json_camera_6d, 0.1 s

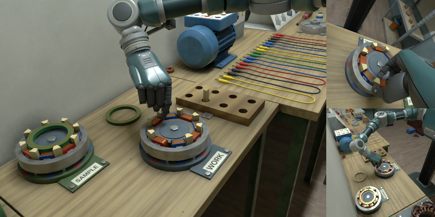R -7 3 667, 7 86 50, 47 41 -78, 10, tips 15 29 124, 15 62 125, 7 44 64, -10 42 57, -22 41 52. Base. Camera 418, -6 -86 -51
{"arm": {"position": [-0.007, 0.003, 0.667], "rotation": [0.879, -0.294, 0.376, 0.472, 0.412, -0.780], "gripper": 0.010, "thumb": [0.015, 0.029, 0.124], "index": [0.015, 0.062, 0.125], "middle": [0.007, 0.044, 0.064], "ring": [-0.010, 0.042, 0.057], "little": [-0.022, 0.041, 0.052]}, "base": [0.000, 0.000, 0.000]}

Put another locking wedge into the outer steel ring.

{"arm": {"position": [-0.001, -0.032, 0.655], "rotation": [0.864, -0.307, 0.400, 0.498, 0.401, -0.769], "gripper": 0.013, "thumb": [0.015, 0.027, 0.124], "index": [0.015, 0.067, 0.125], "middle": [0.007, 0.044, 0.069], "ring": [-0.010, 0.040, 0.062], "little": [-0.022, 0.041, 0.055]}, "base": [0.000, 0.000, 0.000]}
